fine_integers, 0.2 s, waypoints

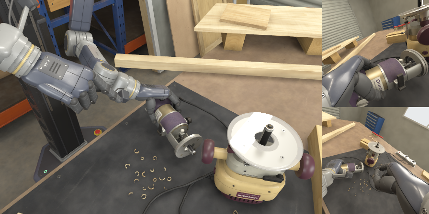R 513 -149 301, -5 27 -96, 90 44 7, 0, tips 33 78 94, 29 106 124, 6 41 64, -9 37 59, -22 38 54. L 543 88 81, 46 10 -88, -42 -85 -32, 50, tips 17 -5 124, 19 -74 125, 3 -68 126, -12 -70 121, -27 -88 109. Camera 874 -352 667, -45 55 -70, 76 65 1
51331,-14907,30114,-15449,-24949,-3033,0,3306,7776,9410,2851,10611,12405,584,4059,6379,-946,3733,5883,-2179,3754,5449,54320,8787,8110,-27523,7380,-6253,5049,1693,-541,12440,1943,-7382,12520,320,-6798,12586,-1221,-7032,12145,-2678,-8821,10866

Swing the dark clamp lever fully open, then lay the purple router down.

50441,-12885,27753,-14288,-24626,-3487,0,3305,7768,9408,2848,10937,12147,587,4061,6369,-948,3739,5868,-2167,3755,5443,54340,8700,10872,-26718,9062,-7117,3809,1803,-4765,11719,2041,-5269,11926,422,-5633,12076,-1218,-6652,12055,-2751,-8570,10937
